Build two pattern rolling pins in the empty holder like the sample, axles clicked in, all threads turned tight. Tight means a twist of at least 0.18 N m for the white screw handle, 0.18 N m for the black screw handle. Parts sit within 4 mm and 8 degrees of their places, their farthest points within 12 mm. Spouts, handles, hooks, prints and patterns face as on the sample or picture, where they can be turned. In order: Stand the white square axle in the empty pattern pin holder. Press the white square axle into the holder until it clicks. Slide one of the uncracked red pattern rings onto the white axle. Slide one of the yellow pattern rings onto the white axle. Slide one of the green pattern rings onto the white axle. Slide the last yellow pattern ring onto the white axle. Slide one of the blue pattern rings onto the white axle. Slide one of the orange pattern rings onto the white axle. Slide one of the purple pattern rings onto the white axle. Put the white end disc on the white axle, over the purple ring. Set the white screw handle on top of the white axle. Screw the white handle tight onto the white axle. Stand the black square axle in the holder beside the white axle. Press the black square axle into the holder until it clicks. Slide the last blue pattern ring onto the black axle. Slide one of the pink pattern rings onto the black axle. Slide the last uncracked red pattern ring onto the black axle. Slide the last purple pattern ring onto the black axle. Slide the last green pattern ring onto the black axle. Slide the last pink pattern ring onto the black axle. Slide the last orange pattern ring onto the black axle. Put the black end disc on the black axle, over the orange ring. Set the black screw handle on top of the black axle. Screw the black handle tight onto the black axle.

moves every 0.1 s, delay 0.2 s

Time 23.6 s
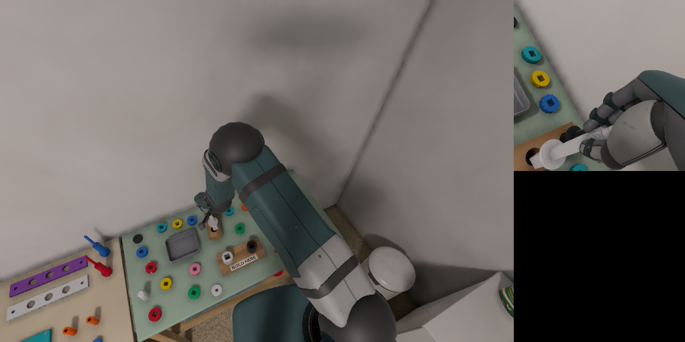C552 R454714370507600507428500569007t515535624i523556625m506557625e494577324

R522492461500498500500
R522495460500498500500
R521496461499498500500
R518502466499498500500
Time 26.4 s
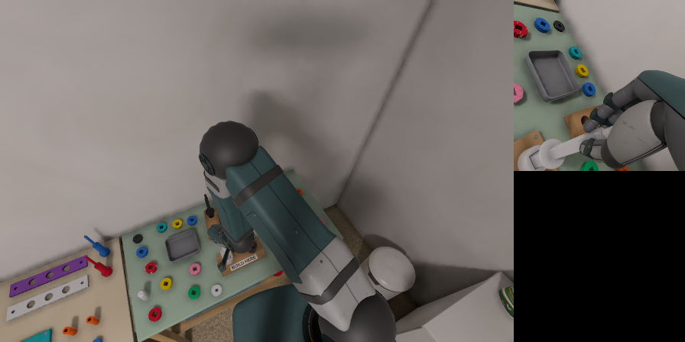C552 R470720340507599507424500565007t515534624i523556625m507557626e490580322

R500508501
R500503500
hold
hold
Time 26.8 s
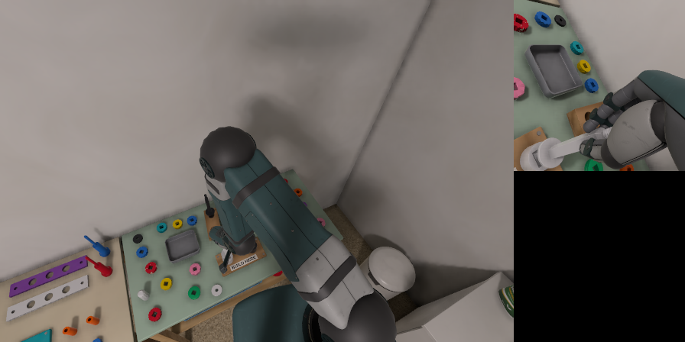C552 R470724340506600508424500565007t515534624i523556625m507557626e489583323

hold
Rt499504499i500499500m499496498
Rt499500500i500499500m500499500
Rt500498500i500502500m500502500
Rt500496500i500505500m501504500
Rt500490499i501512500m500512499
Rt500487499i500516500m500516499
Rt500490500i500512500m499511500
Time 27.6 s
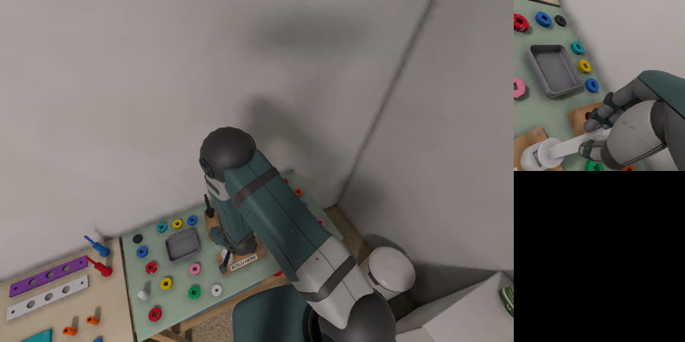C552 R470724340506600508424500565014t515531625i523559625m507561626e489583323

Rt500495500
hold
hold
R500497500
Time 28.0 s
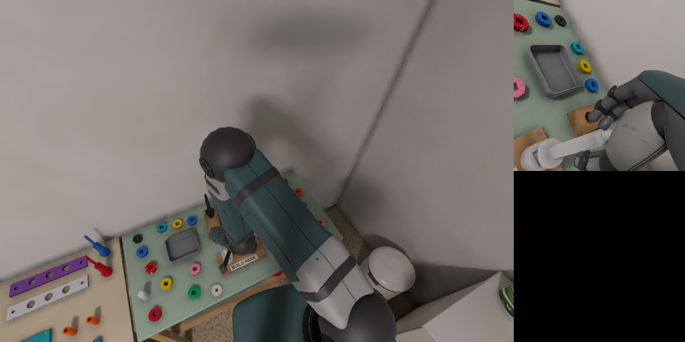C552 R470724340506600508424500565039t515520624i524573625m506574625e489583323

R500490500
R501477500
R501464500500501501500
R501462500502504506500
R503471500506509514500
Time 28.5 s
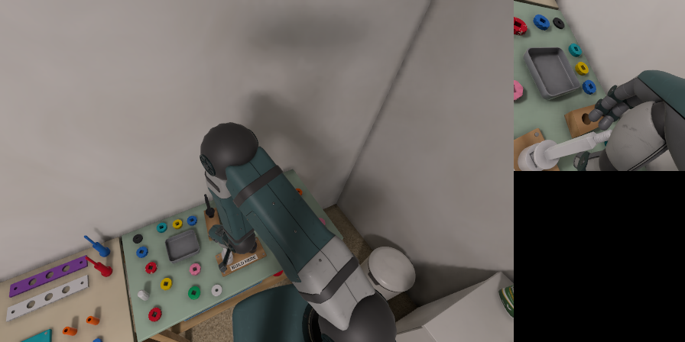C552 R471717340506600508424500565039t515520624i524573625m506574625e493574319

R504485500508511519500
R504496500508512521500
R504501499506509518500
R503502499504505511500
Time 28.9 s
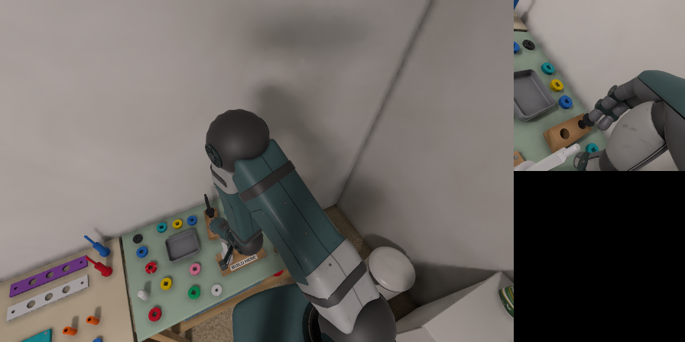C552 R471706341486598517436478574039t515520624i524573625m506574625e493575321

R501502500502503506500
hold
hold
hold
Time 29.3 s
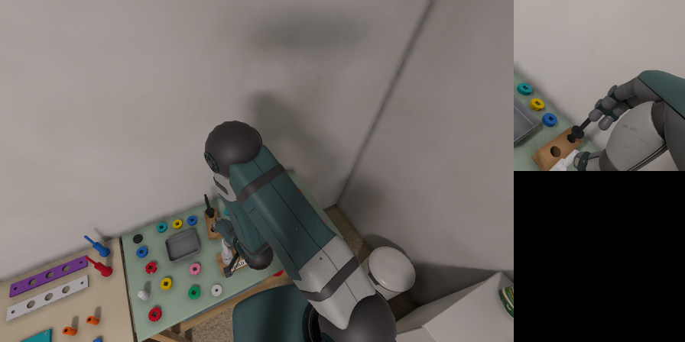C552 R471706341473594522446466577039t515520624i524573625m506574625e491581324

Ri500501500
Rt515508501i501511501m500504501
Rt540526493i502532497m500517503
Rt551546478i503554484m500553496
Rt537560462i502552477m499569480
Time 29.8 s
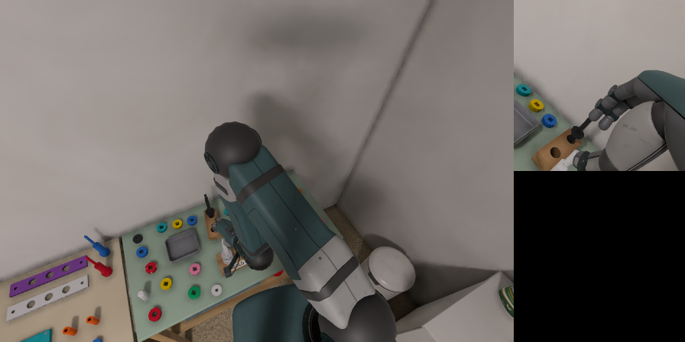C552 R471707341473594523446466577040t524524625i524580626m506576626e491581324

Rt503562455i500531481m498551479
Rt491540470i500513489
Rt487518488i500505495m499510491
Rt496500502i497494506m499498501
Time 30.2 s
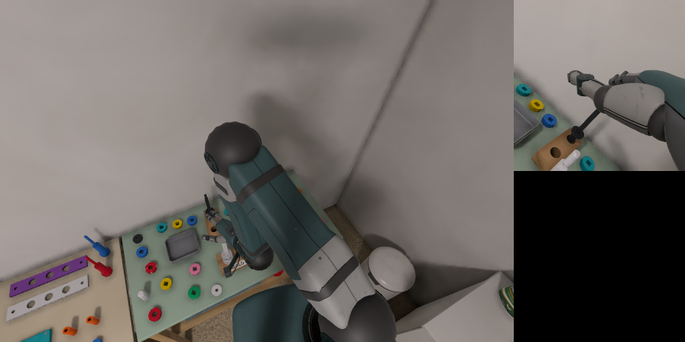C552 R471707341473594523446466577033t570593580i526636605m505645611e491581324

Rt495488509i491464522m499462518
Rt488474513i491431525m500412506
Rt477461508i495422513m502407469
Rt467455495m503439450
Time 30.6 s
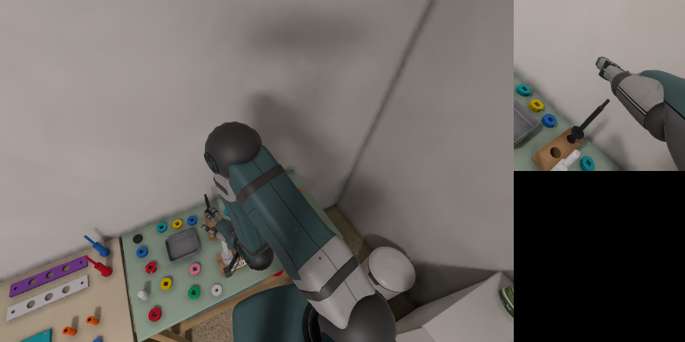C552 R471707341473594523446466577011t557595583i520617619m504624621e491581324

Rt476469494i501476497
Rt484481494i500493498
Rt493494498i500497499m500499496
R501500500
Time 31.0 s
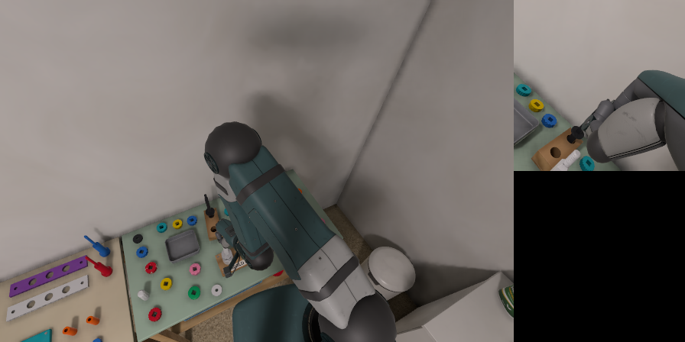C552 R471707341473594523446466577000t527548583i517553626m506544577e491581324

R502506500t499499499i500497499
R503511499t499499499
R503513500
R502512500
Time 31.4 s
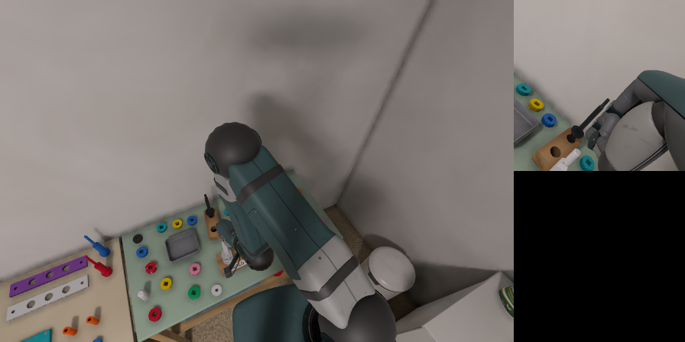C552 R472708341473594523446466577000t522545581i517549625m506543575e491584325

R501511500500500500500
R500511500
R500511500i500501500
R500513500
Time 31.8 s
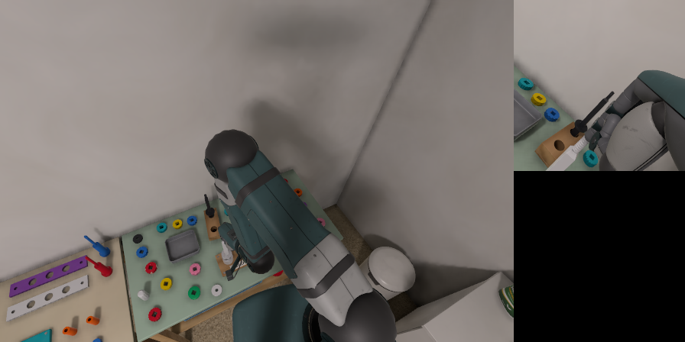C552 R472713341473593523446465577000t521544581i517548625m506543575e490589327

R500513500i500502501
Ri500498500
Ri499503501
Ri500497499
